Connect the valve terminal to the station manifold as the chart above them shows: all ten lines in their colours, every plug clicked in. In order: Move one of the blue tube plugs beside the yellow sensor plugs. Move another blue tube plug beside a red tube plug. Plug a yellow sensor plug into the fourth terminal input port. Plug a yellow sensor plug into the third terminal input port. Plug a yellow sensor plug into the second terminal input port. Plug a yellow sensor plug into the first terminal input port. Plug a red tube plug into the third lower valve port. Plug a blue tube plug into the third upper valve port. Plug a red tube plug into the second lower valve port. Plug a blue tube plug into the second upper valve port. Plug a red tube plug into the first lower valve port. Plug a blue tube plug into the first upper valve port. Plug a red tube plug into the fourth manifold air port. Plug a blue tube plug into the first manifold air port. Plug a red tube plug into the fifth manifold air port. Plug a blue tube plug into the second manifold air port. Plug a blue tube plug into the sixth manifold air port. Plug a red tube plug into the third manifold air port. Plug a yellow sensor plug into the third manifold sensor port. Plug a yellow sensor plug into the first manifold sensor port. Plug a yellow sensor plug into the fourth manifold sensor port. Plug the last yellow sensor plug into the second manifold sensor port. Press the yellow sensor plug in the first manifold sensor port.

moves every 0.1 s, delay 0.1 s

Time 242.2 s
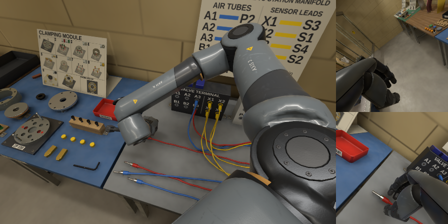C548 R477640341492600502528500596022t517527624i525566624m506567625r487540567e545546341 L362525196499600500599500485022t516472624i525434624m506434624r487460566e418542142 E465548

hold
R500500500
hold
R500501501
R501502504500502500500
R501504507500503500500
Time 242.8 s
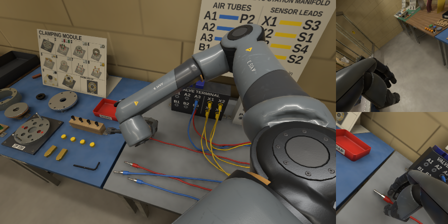C548 R476641341492600502527500596022t517527624i525566624m506567625r487540567e544547341 L362525196499600500599500485022t516472624i525434624m506434624r487460566e418542142 E465548

R501507510500505500500
R501509510500505500500
R500510508500503501500
R500511505500502501500
R501511501500501500500
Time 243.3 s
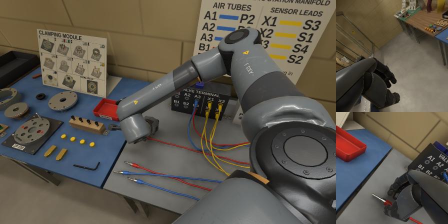C548 R477645346491600503534500594022t517527624i525566624m506567625r487540567e543550341 L362525196499600500599500485022t516472624i525434624m506434624r487460566e418542142 E465548

R501509500
R500507500
R500505500
hold
hold
